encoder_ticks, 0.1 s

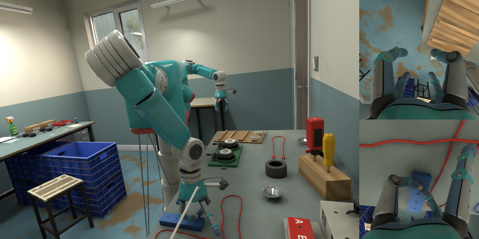R joints -3 109 -56 128 -117 33 2, 159 -513 25, -1 -1 -100, -76 -65 2, 6, tips 0 -10 111, 92 0 112, 0 9 111, -92 0 112. L joints 39 95 -52 130 -94 74 -2, 310 400 152, -1 0 -100, 65 -76 -1, 64, tips 0 39 123, 39 0 123, 0 -38 123, -39 0 123. Torso joints 514. Base. Camera 231 -1069 453, -14 96 -23, 98 11 -13
2011,3287,1412,3499,714,2426,2071,6,0,-10,111,92,0,112,0,9,111,-92,0,112,2489,3127,1458,3530,982,2889,2028,64,0,39,123,39,0,123,0,-38,123,-39,0,123,514,0,0,2048

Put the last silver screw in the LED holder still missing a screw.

2039,3305,1440,3549,736,2473,2021,4,0,-10,110,94,0,111,0,8,110,-93,0,112,2490,3127,1458,3530,982,2889,2028,64,0,38,123,39,0,123,0,-38,123,-40,0,123,514,0,0,2048
